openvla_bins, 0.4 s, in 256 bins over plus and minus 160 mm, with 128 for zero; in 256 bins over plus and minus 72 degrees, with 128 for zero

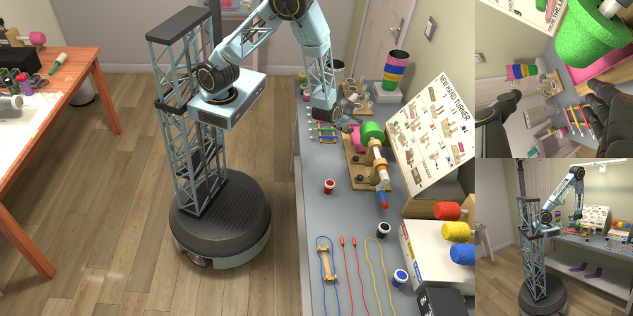R 502 -200 1538, 61 -9 78, -36 85 38, 122, tips 0 -74 176, 30 71 179, 0 72 178, -30 71 178. Base. Camera 1132, -3 -71 -70

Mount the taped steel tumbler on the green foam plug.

115 81 177 118 131 67 206 128 128 128 128 128 128 128 128 128 128 128 128 128 128 128
